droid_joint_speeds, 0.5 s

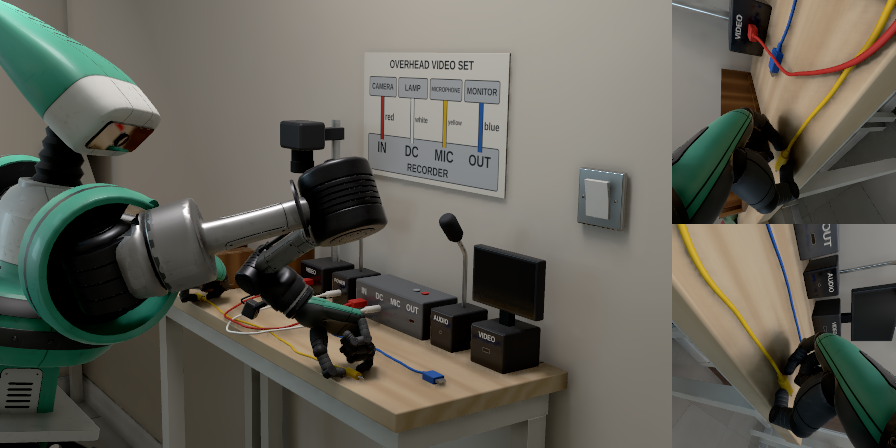R joints 121 29 -121 123 54 -96 83, 471 -150 860, 3 -60 -80, 100 2 1, 10, tips 17 30 106, 18 64 108, 6 44 74, -10 40 66, -22 39 60. L joints 100 86 -103 132 29 -80 45, 462 402 860, -1 60 -80, -100 -2 -1, 9, tips 17 -30 106, 18 -64 108, 6 -44 74, -10 -40 66, -22 -39 60. Torso joints 185. Base. Camera -298 -1301 1351, 53 83 -18, 84 -54 0

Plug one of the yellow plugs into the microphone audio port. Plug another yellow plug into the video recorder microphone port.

[0.00, -0.01, 0.00, -0.01, 0.00, -0.01, 0.00, 0.98, 0.000, 0.002, 0.000, 0.002, -0.008, 0.000, 0.000, 0.000, 0.000, 0.000, 0.000, 0.000, 0.000, 0.000, 0.000, 0.00, 0.00, 0.00, 0.00, 0.00, 0.00, 0.00, 0.98, 0.000, -0.003, 0.000, 0.001, 0.007, 0.000, 0.000, 0.000, 0.000, 0.000, 0.000, 0.000, 0.000, 0.000, 0.000, 0.000, 0.000, 0.000, 0.000]
